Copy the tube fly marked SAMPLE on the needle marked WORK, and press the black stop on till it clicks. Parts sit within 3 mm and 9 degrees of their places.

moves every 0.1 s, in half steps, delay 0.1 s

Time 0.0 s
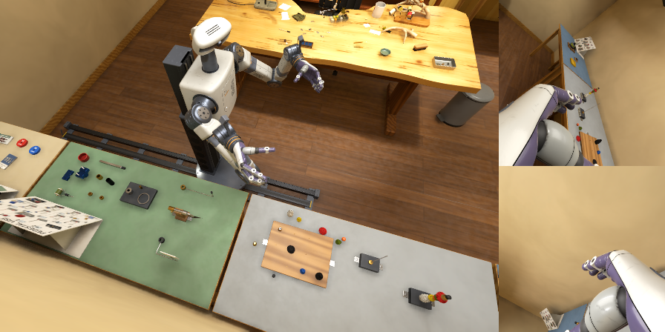C561 R507680350595490471470498405096t515488623i521606624m504606625r487607622l472604602e489767390 L560705470475503403404486524096t515512623i521394624m504394625r487393622l472396602e531774559

hold
Lm500502500
Li498500500m500519499r500511501l500502501
Li496500500m500544485r500542494l502524507
Li495500500m502555462r502564467l506554496
Lm502542456r503552448l507562468
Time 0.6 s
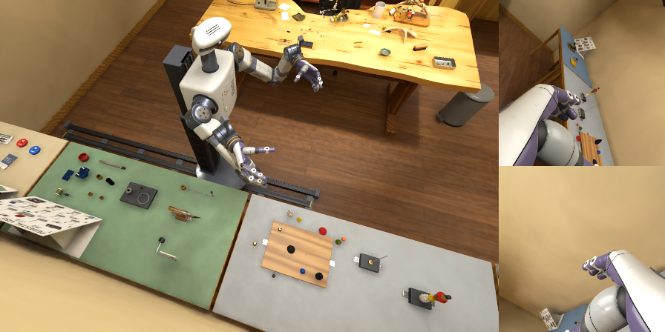C561 R507680350595490471470498405096t515488623i521606624m504606625r487607622l472604602e489767390 L560705470475503403404486524086t515512623i518395624m504427618r487422620l473410608e531774559

Li498500500m502519468r502525456l504538454
Lm501505487l502512462
Lm500501494r500500495l500500484
Lm500500495r500499495l501500495
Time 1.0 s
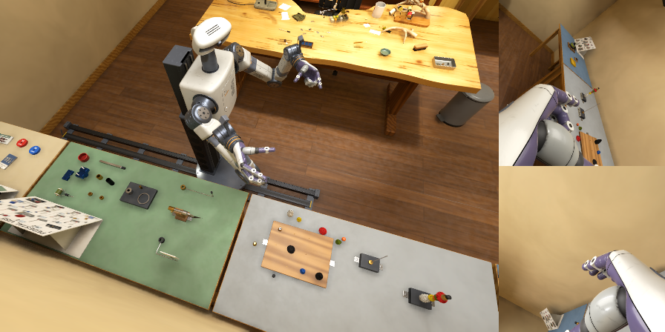C561 R507680350595490471470498405096t515488623i521606624m504606625r487607622l472604602e489767390 L560705470475503403404486524071t515512623i516395624m506457579r490461571l478461563e531774559

R500496500 L500496500r500500498
R500486500e500486500 L500486500r500500498e500486500
R500474500e500474502 L500474500r500500498l500500499e498472500
R500460500e500460500 L500460500r500500499e500460500
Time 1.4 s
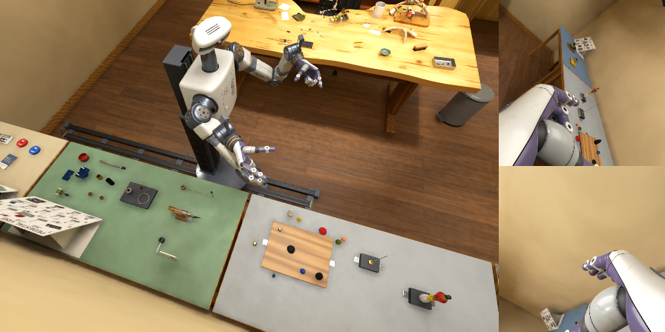C561 R507678350595490471470498405096t515488623i521606624m504606625r487607622l472604602e489766390 L560703470475503403404486524072t515512623i516395624m506457574r490461568l479461560e532773559

R498450500e503448495 L498450500r500499499e506452500
R500444500e506444493 L500446500e509448498
R500450500e503448497 L500450500e504450499
R500456500e500456500 L500456500e500456500
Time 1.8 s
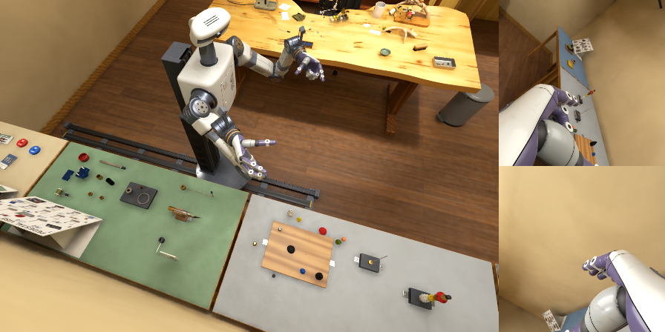C561 R507668350595489471470498405096t515488623i521606624m504606625r487607622l472604602e489756389 L560693470475503403404486524072t515512623i516395624m506457574r490460567l479461559e533764558

R500458500e500458500 L500456500e500456500
R500458500e498460501 L500458500e498458500
R500456500e500456500 L500456500e498456500
R500456500e500454500 L500456500e498456500
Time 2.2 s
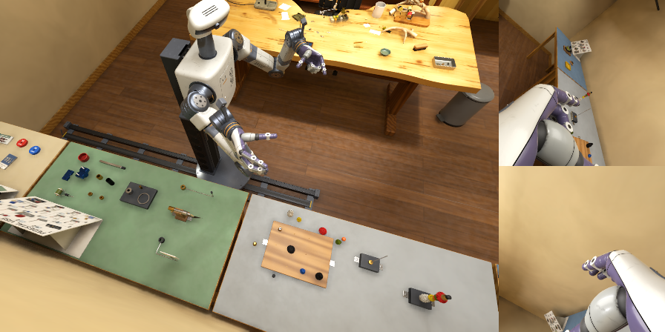C561 R507660350595490471470498405096t515488623i521606624m504606625r487607622l472604602e489748389 L560684470475503403404486524072t515512623i516395624m506457574r490460567l479461559e533755558

R500456500e500456500 L500456500e500456500
R500458500e500458500 L500458500e500458500
R500458500e500458500 L500458500e500458500
R500458500e500458500 L500458500e500458500
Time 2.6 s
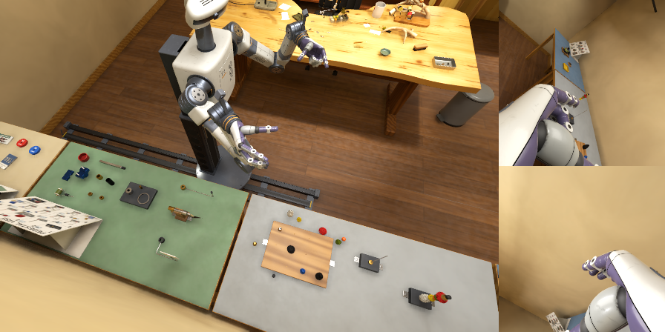C561 R507651350595490471470498405096t515488623i521606624m504606625r487607622l472604602e489739389 L560675470475503403404486524072t515512623i516395624m506457574r490460567l479461559e533746558

R500460500e498460501 L500460500e498460501
R500466500e494468507 L500466500e491464502
R500480500e494482509 L500480500e489476503
hold
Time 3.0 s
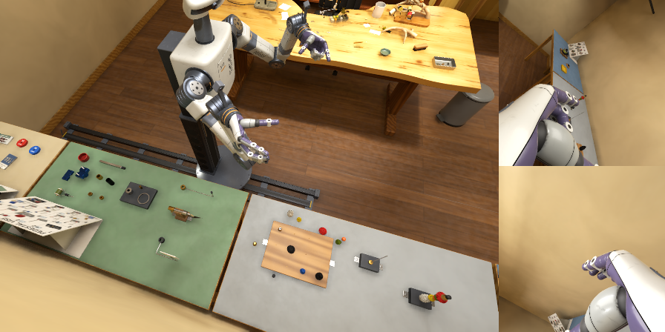C561 R507643350595490471470498405096t515488623i521606624m504606625r487607622l472604602e489731390 L560668470475503403404486524072t515512623i516395624m506457574r490460567l479461559e532738558

hold
hold
hold
hold
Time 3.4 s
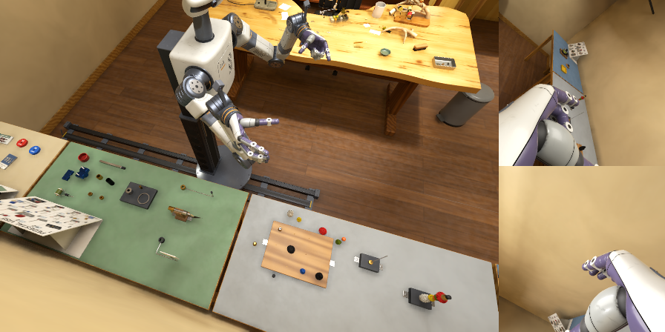C561 R507643350595490471470498405096t515488623i521606624m504606625r487607622l472604602e488730391 L560668470475503403404486524072t515512623i516395624m506457574r490460567l479461559e531737559

hold
B501500497
B503500493
B505500487
L502500499 B507500481
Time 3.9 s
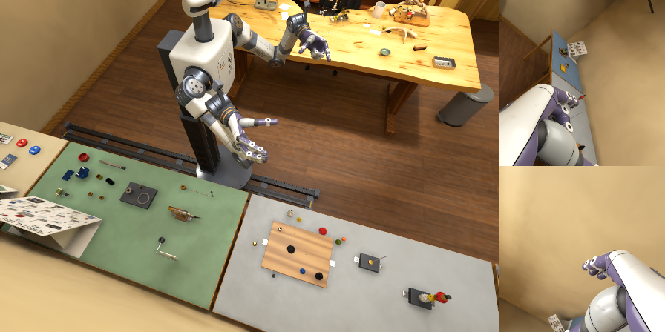C561 R506643350595489470469498405096t515488623i521606624m504606625r487607622l472604602e488730390 L560667469474503403404486525072t515512623i516395624m506457574r490460567l479461559e532737558

B509500475
B511501470
B512501465
B514501459
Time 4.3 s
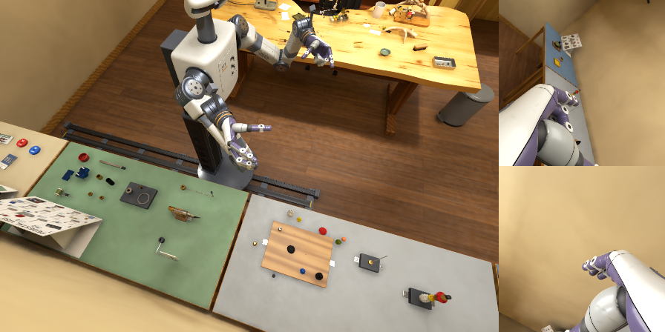C561 R499643344592490463463498407096t515488623i521606624m504606625r487607622l472604602e484730385 L561667458467503406406486532072t515512623i516395624m506457574r490460567l479461559e541737549

B516502454
B518503449
B519504445
B520504440
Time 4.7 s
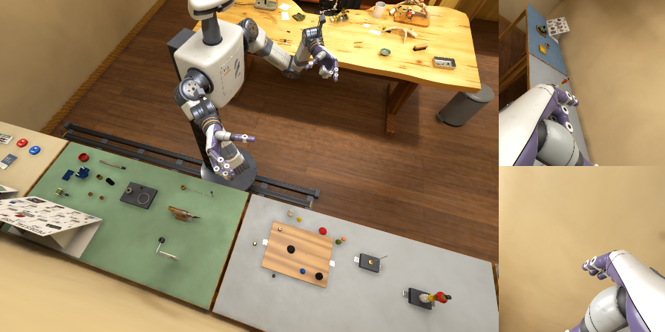C561 R483643334585490449448498414096t515488623i521606624m504606625r487607622l472604602e473730376 L562667437453503412413486546072t515512623i516395624m506457574r490460567l479461559e558737528

B521505436
B522507433
B522509430
B521510426
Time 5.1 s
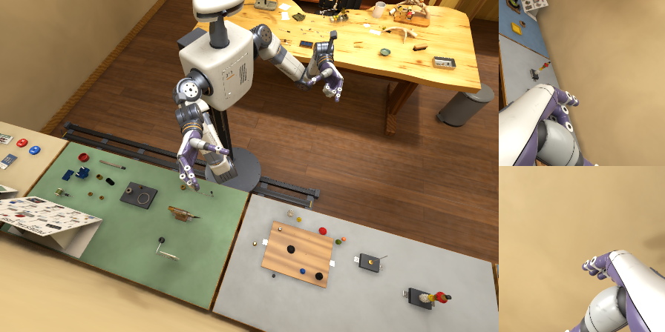C561 R464643327575490435435498424096t515488623i521606624m504606625r487607622l472604602e463730371 L560667415438503421422486561072t515512623i516395624m506457574r490460567l479461559e569737509

B520510424
B520512421
R496500499 B519513419
B518513418
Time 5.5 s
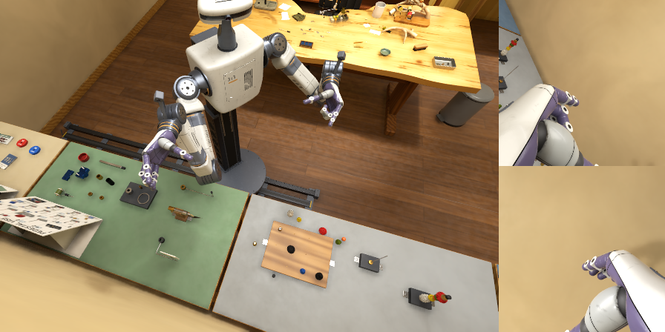C561 R437643327558490419419498441096t515488623i521606624m504606625r487607622l472604602e446730370 L551667390422503438438486577072t515512623i516395624m506457574r490460567l479461559e581737478

B516514416
B514515416
B513514416
B511513416
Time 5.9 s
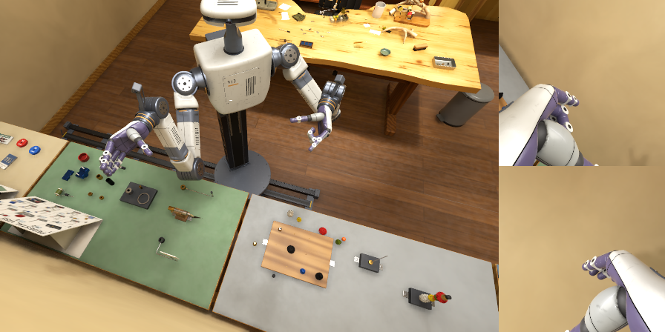C561 R407643336536490407407498464096t515488623i521606624m504606625r487607622l472604602e427730375 L534668368409503460460486590072t515512623i516395624m506457574r490460567l479461559e586737446

B508513416
B507512416
B505510417
B503508419
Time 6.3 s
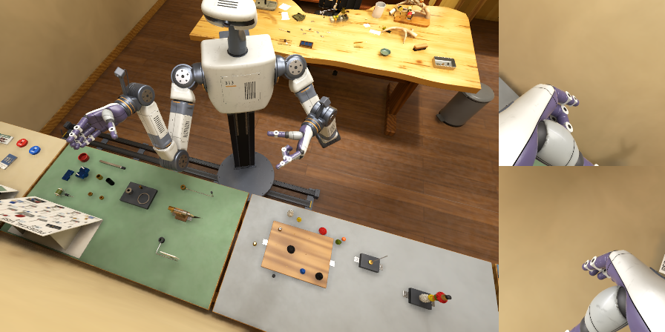C561 R379643356511490401401498489096t515488623i521606624m504606625r487607622l472604602e408730389 L509667355401503485484486598072t515512623i516395624m506457574r490460567l479461559e580737416

B503507421
B502506423
B501505424
B500503429
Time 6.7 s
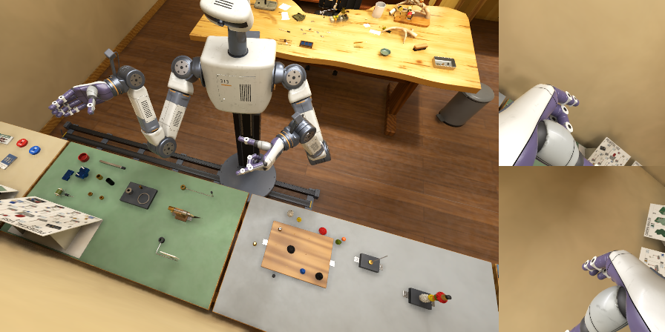C561 R356643383487490401401498514096t515488623i521606624m504606625r487607622l472604602e392730408 L482667351400503509508486599072t515512623i516395624m506457574r490460567l479461559e565737393

B500501432
B500499434
B500499439
B500498442
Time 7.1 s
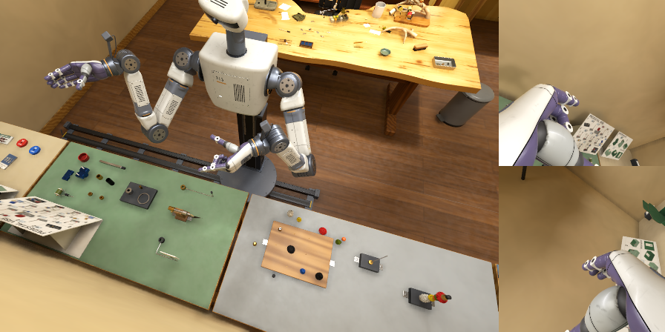C561 R340643412466490406406498534096t515488623i521606624m504606625r487607622l472604602e381730429 L457667354404503529529486595072t515512623i516395624m506457574r490460567l479461559e547737378

B500497448
B501497452
B501497458
B500497462
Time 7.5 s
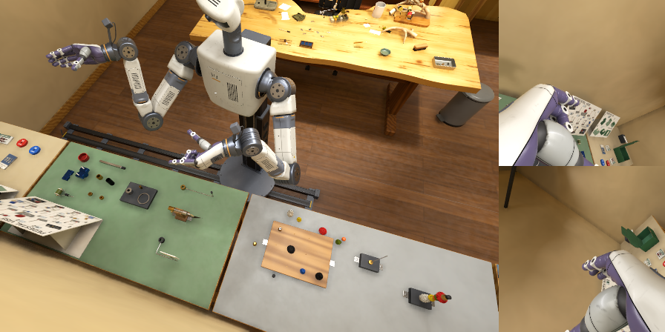C561 R330643437452490413413498549096t515488623i521606624m504606625r487607622l472604602e373730446 L436667360411503545544486589072t515512623i516395624m506457574r490460567l479461559e529737370

B501497467
B501498473
B500498479
B501498484
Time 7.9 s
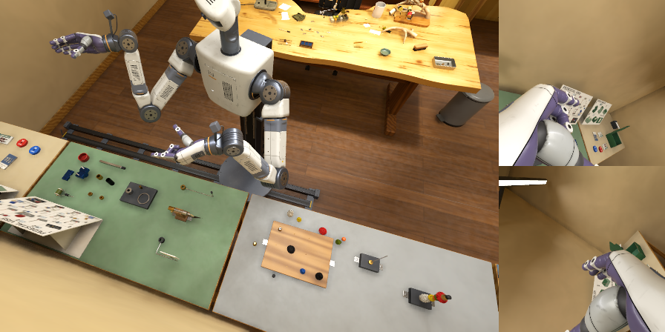C561 R326643453443490419418498558096t515488623i521606624m504606625r487607622l472604602e370730458 L423667366416503553553486584072t515512623i516395624m506457574r490460567l479461559e517737366

B501499490
hold
hold
hold
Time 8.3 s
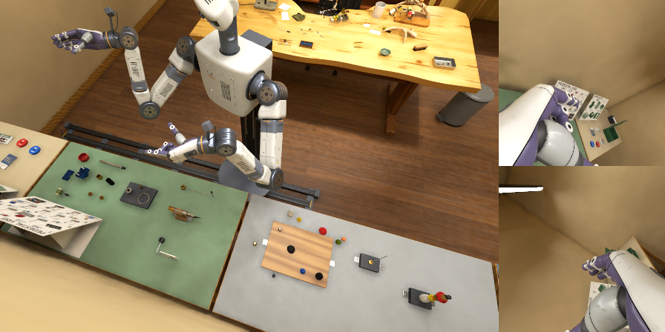C561 R324643458440490421420498560096t515488623i521606624m504606625r487607622l472604602e368730462 L419667368417503556555486582072t515512623i516395624m506457574r490460567l479461559e512737365

hold
hold
hold
B499503500
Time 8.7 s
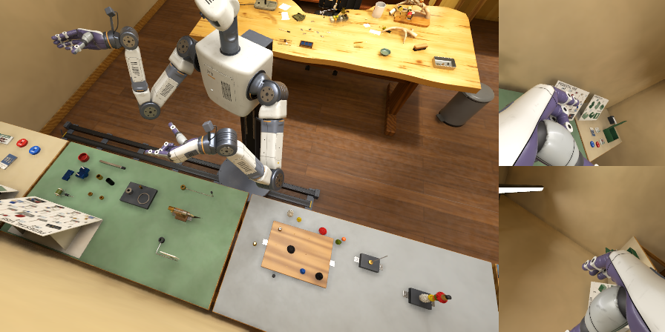C561 R325643458440490421420498560096t515488623i521606624m504606625r487607622l472604602e369730462 L419667368417503556555486582072t515512623i516395624m506457574r490460567l479461559e512737365

B495513500
B490527500
B485541500
B482549500
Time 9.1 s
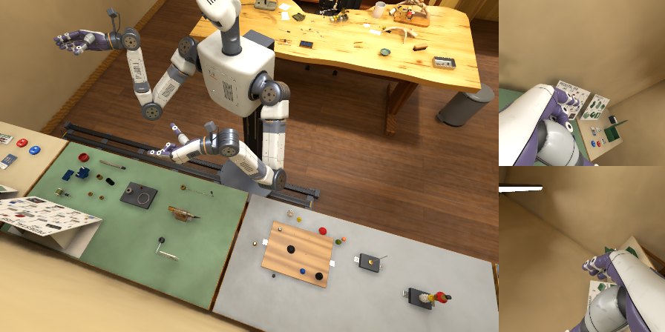C561 R328644457440490420420499560096t515488623i521606624m504606625r487607622l472604602e374730460 L423668367417503556555486582072t515512623i516395624m506457574r490460567l479461559e518737363

B481552500
B482548500
B486538500
B491524500
